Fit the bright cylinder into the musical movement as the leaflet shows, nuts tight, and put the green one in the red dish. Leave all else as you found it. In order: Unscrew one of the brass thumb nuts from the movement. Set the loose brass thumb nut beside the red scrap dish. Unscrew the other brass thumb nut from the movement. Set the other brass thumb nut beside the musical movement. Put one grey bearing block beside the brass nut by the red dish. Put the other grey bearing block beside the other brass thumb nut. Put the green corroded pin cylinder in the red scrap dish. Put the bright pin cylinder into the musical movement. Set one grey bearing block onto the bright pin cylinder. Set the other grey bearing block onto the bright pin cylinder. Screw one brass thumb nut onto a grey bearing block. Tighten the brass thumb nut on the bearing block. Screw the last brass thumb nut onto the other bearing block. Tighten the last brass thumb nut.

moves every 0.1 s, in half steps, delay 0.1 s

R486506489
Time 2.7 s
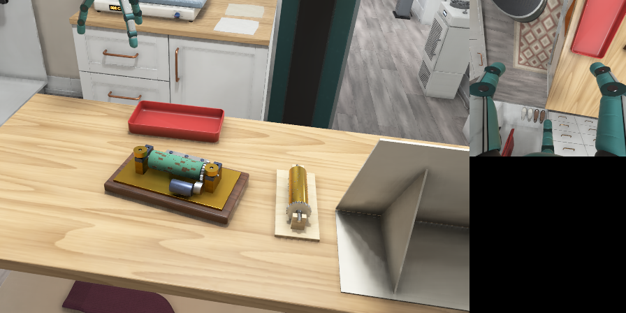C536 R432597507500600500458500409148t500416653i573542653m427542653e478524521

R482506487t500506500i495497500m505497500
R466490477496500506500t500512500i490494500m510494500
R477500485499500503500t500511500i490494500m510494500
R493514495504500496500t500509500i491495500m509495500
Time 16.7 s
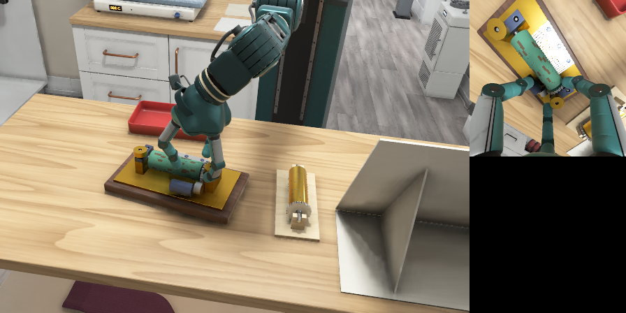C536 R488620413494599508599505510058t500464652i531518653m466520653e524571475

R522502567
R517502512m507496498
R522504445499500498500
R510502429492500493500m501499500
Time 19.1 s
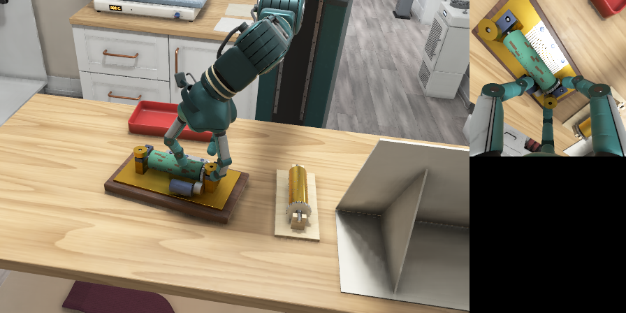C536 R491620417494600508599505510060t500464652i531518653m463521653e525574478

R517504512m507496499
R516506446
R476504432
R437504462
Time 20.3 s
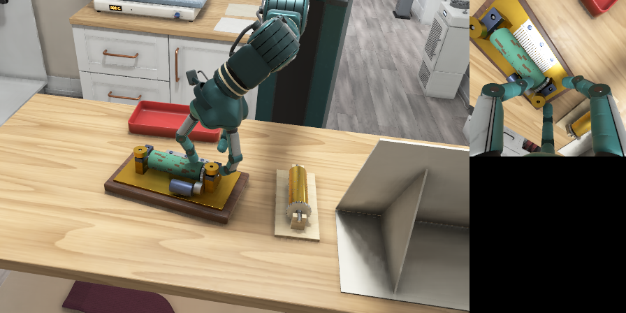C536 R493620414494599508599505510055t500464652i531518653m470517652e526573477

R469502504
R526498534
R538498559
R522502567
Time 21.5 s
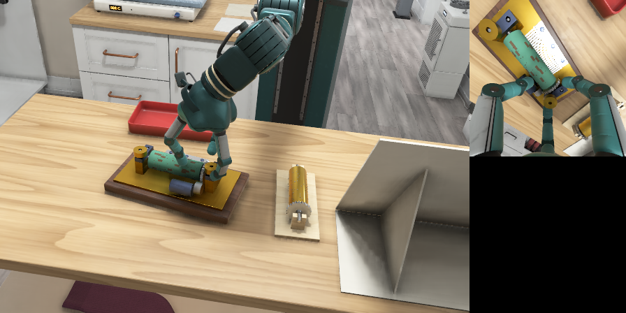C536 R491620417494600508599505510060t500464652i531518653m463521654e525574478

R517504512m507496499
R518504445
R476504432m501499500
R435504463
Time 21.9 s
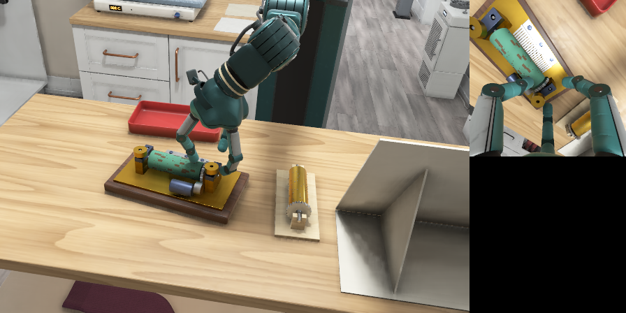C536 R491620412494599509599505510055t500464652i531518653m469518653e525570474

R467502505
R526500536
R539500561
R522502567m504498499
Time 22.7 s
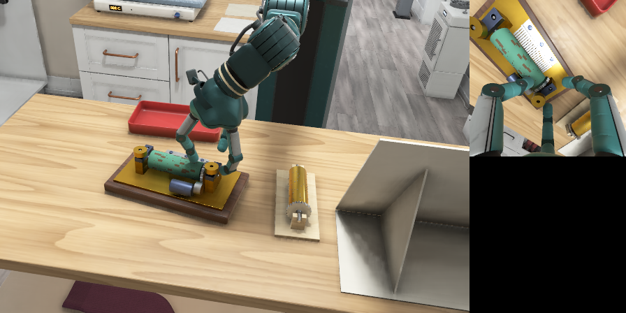C536 R491620413494599509599505510055t500464652i531518653m469518652e525570474

R469502504
R526498534
R538498559
R522502567
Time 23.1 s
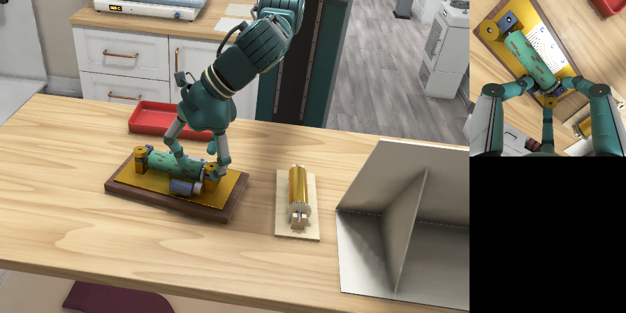C536 R490620415494600508599505510059t500464652i531518653m464521654e524571475

R517504512m508496498
R517506447
R477504434m501499500
R437504462
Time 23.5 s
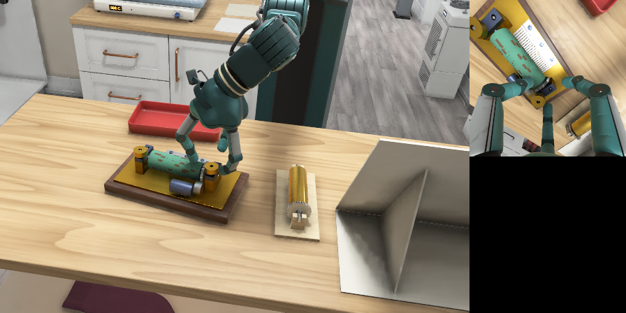C536 R491620413494599509599505510055t500464652i531518653m470517652e525570474

R468502502
R526500534
R539498561
R522500567
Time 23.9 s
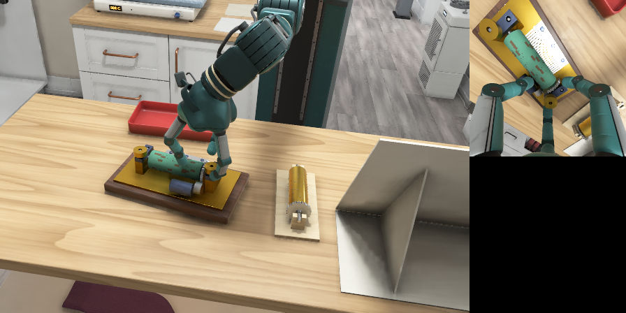C536 R491620417494600508599505510060t500464652i531518653m463521654e525574478

R517504512m507496498
R518506445
R477504434m501500500
R435504463
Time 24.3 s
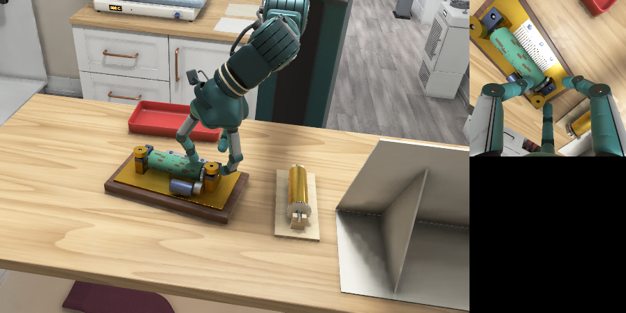C536 R493620414494599508599505510055t500464652i531518653m470518652e526573477

R467502505
R526500536
R539500561
R521500566m504498499
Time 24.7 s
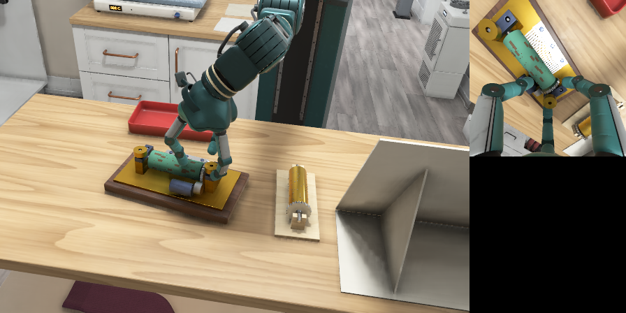C536 R491620417494600508599505510059t500464652i531518653m464521654e525574478

R515502508m506496498
R524506444
R519506439m501500500
hold
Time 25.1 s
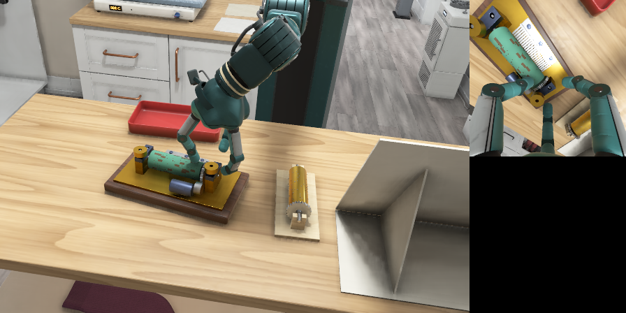C536 R495620413494599509599505510055t500464652i531518653m470517652e527571474

R504502498
hold
R499500503497500499500t500503500i497498500m502499500
R488502490490500494500t500505500i495497500m504498500
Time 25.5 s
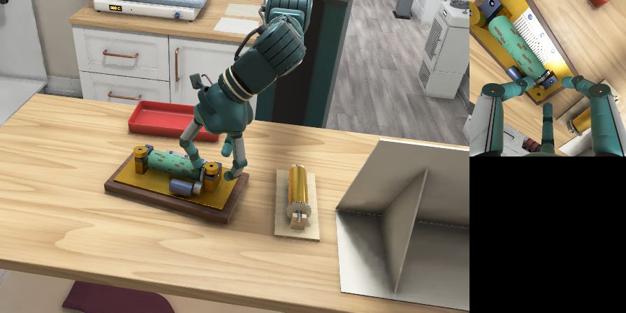C536 R495620413494599508599505510055t500464652i531518653m469518652e527571474

R481504480483506488500m504498500
R484504486487536491500t500501500i498499500m501499500
R493502495494564496500t500510497i488493495m512493495
R497500499498552501500t500502500i499499500m502499500
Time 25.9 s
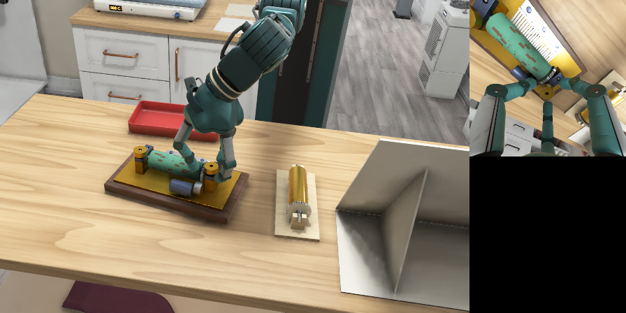C536 R493621410500600500600500493046t500469652i527515653m473516652e524570474

Rt500508498i490494497m510494497
Rt500497501i504503502m496502502
Rt500497501
R500502500
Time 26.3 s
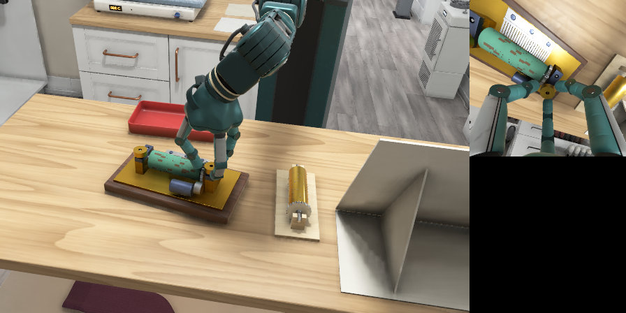C536 R492620410500600500597500477037t500473652i523513652m477513651e524566471

hold
R501502502
R502502504
hold
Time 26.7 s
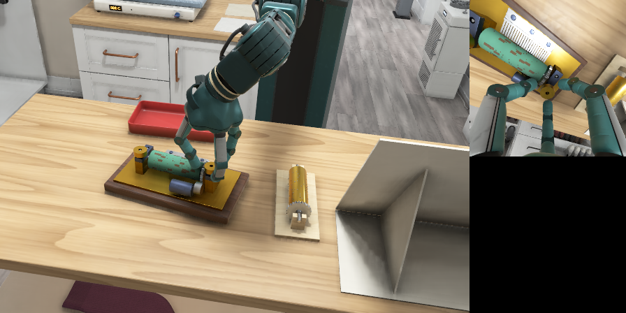C536 R493620410500600500597500477041t500471652i525514652m475514652e524567471

hold
hold
Rt500504500i497498500m503498500
Rt500505500i496498500
Rm503498500
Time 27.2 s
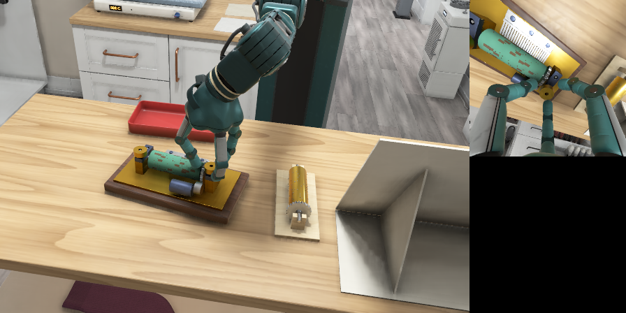C536 R493620410500600500597500477039t500473652i524514652m476514652e524567471

Rt500505500i496498500m503498500
Rt500505500i496498500m503498500
Ri496498500m503498500
Rt500505500i496498500m504498500
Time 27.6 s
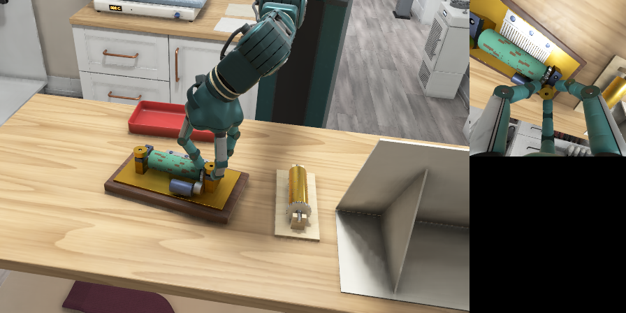C536 R493620410500600500597500477027t500479652i519511652m480511652e524567471

Rt500505500i496498500
Rt500502500i496498500m499500500
Rt500499500i496498500
Rt500502499i499499499m502499499
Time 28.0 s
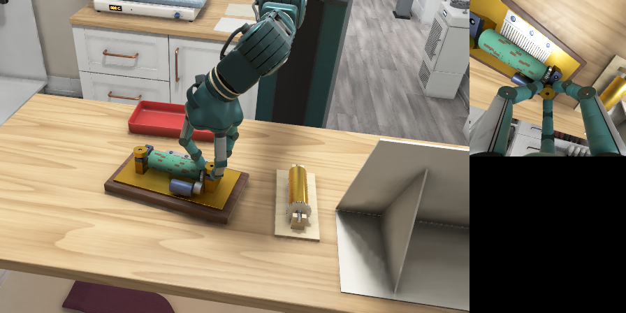C536 R493620410500600500597500477024t500481653i516509653m480511653e524567471

Rt500506498i496497498m507496498
Rt500508497i495497497m508496497
Ri494496497m507496497
R502502499500488500500t500507497i493496496m507496497
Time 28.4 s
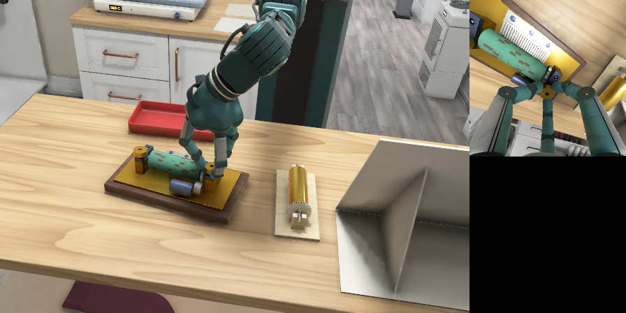C536 R493620410500600500597500477021t500482653i515509652m482511652e524567471

R502502499500454500500
R502502499500422500500
R500502500500410500500t500508497i493495497m508495497
R503494501500422500500t500509496i492495496m509494496
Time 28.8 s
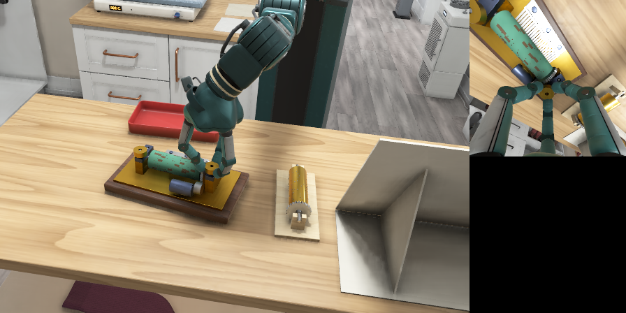C536 R492620410500600500597500523021t500482653i515508652m482510652e524574478

R503472501500456500500t500510495i491494495m510493495
R507462510t500510496
R516470532499500498500t500509496i493495496m508494496
R524492555499506498500t500507498i495496498m507495497
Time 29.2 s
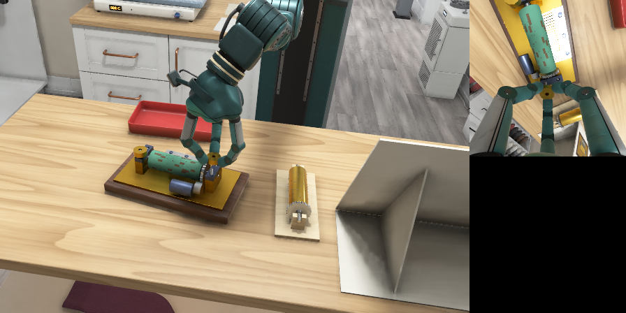C536 R494614413500600500591500541020t500482652i514508652m482510652e525577482

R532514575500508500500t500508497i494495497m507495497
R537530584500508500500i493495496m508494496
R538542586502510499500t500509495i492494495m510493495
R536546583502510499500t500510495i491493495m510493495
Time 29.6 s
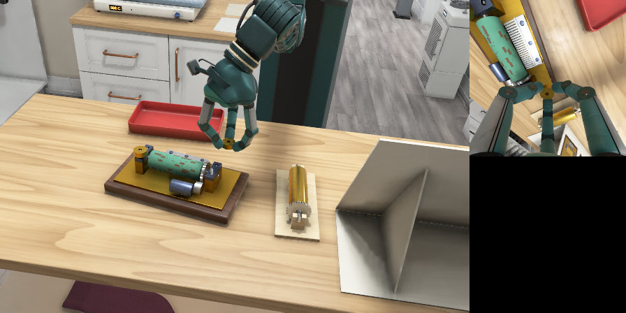C536 R501618428500600499593500536020t500482653i515508652m482510652e529585493

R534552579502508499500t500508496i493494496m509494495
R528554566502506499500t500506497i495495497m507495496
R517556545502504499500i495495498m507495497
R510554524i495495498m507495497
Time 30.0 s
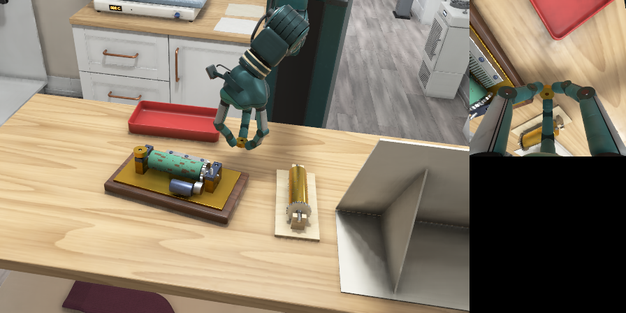C536 R508630444500600500595500531021t500482652i515508652m482510652e534593511

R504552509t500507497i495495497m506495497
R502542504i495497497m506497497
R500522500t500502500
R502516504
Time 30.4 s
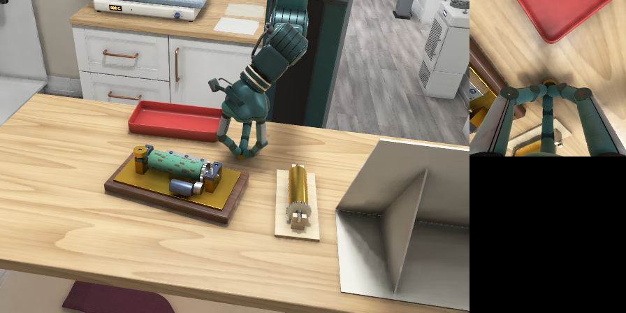C536 R508636444500600499595500531004t500489649i507504647m489506649e534593514

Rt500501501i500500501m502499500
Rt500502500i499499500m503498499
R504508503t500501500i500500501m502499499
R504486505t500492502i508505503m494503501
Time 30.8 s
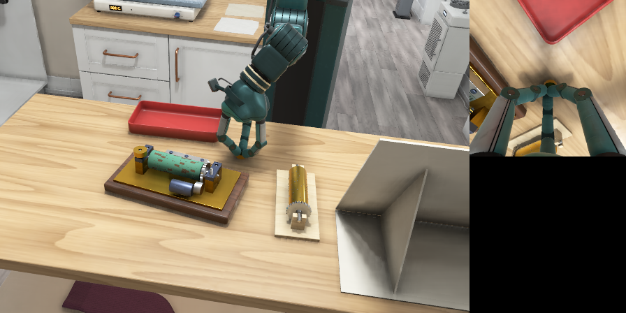C536 R508636444500600499595500530003t500490649i506504647m490506649e534593514

R504466503t500480503i519511505m484509503
R499456498t500475503i523513504m479512504
R498462501
R498474501500502500500i510506501
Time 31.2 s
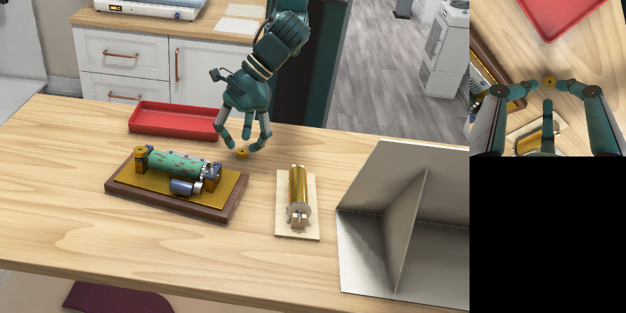C536 R508628445500600500595500531047t500467652i527515652m473516652e534593512

R500486500
hold
hold
hold
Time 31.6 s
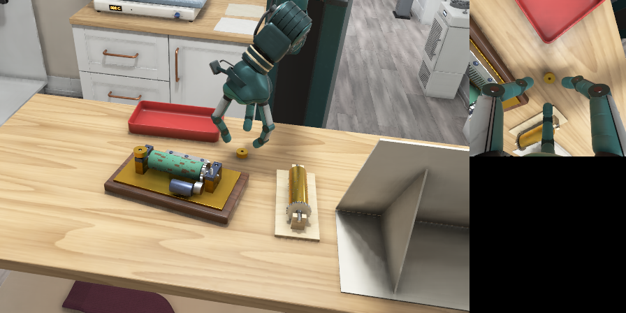C536 R508626445500600500595500530055t500464652i531518653m469518653e534593511

R499478498
R496454497
R482446491
R465454484
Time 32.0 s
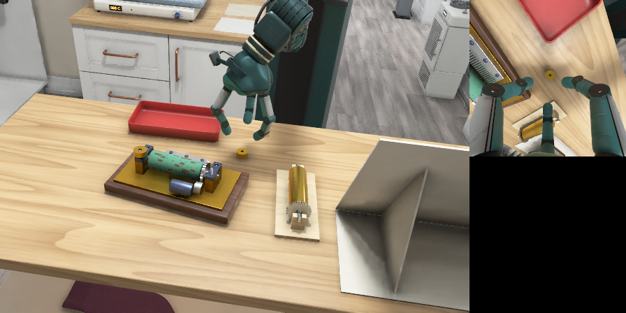C536 R508620445500600500595500530055t500464652i531518653m469518653e533592509

R439466470500504500500
R418476460500506500500
R404482453500506500500
R401490452500506500500
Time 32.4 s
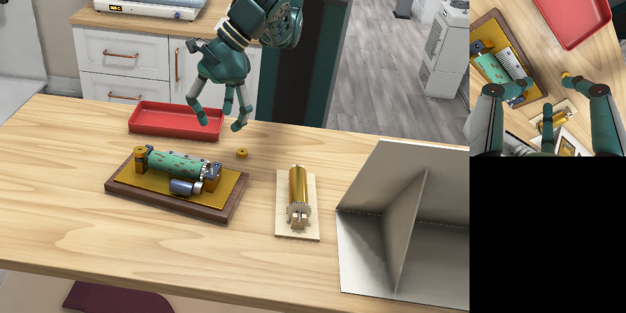C536 R491612437501600500596499527055t500464652i531518653m469518653e525586497

R401498452501506502500
R401506452499506503500
R406512452498506501500
R411518454498506501500
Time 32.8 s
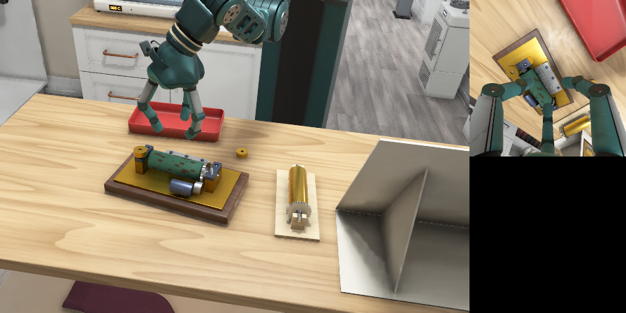C536 R473612428501600501597499523055t500464652i531518653m469518653e517580489

R429518463
R448516474499502503500
R473510486
hold
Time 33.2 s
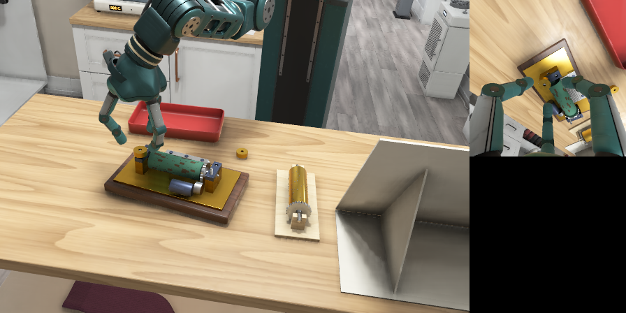C536 R458615422501600501598499520055t500464652i531518653m469518653e507571481

hold
R503504501498502501500
hold
R500502500500500500500
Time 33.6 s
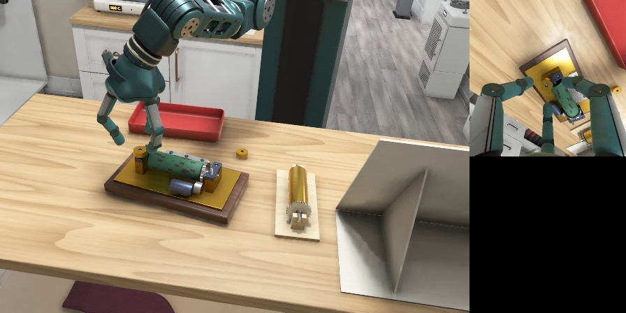C536 R459615422500600500598500520055t500464652i531518653m469518653e508571482

hold
hold
R498514496
R498528496
R499532498
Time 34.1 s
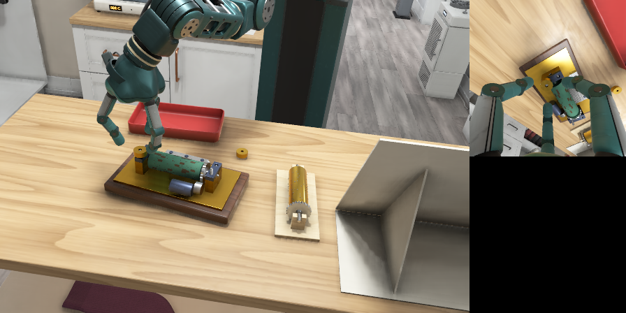C536 R458616421500600500598500520055t500464652i531518653m469518653e508571482

R502526504499500498500
R517516530501500488500
R530508548504500480500
R527506509504498485500
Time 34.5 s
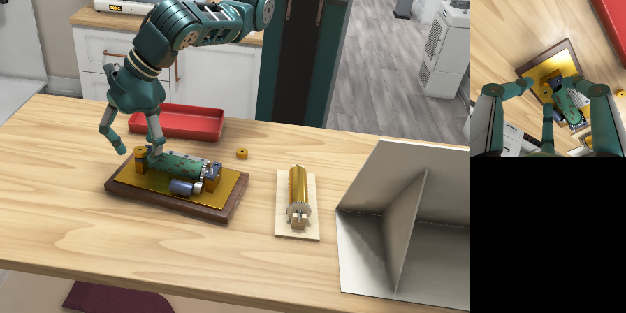C536 R461621425505600501598495520055t500464652i531518653m469518653e508574485

R521504456
R538504441
R555504453
R506506479t500508499
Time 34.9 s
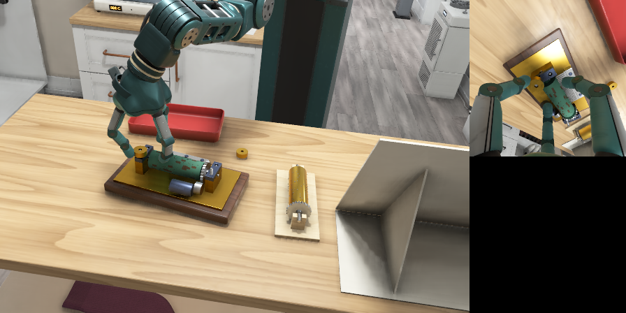C536 R467621419510599502597490520059t500458653i531518653m469518653e510570479

R444502505t500506499
R448498548t500501500
R489500574
R516504528
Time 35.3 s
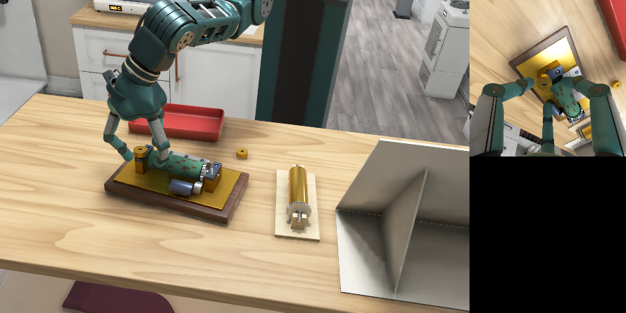C536 R462621423510599502597490521055t500465652i531518653m469518653e507573484

R522502463
R543502441
R555504453
R504506480t500508499
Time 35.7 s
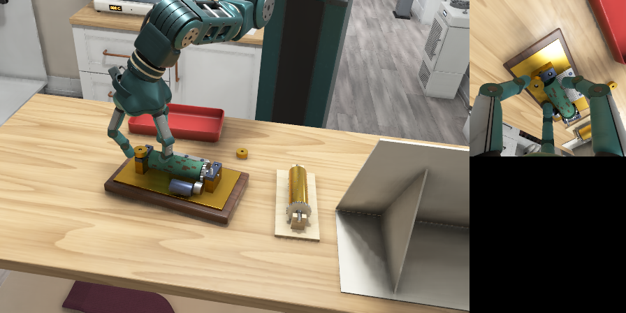C536 R465620420510600502597490520060t500457654i531518653m469518653e508570480

R443502506t500505499
R448498548t500501500
R492500575
R518504527t500499500
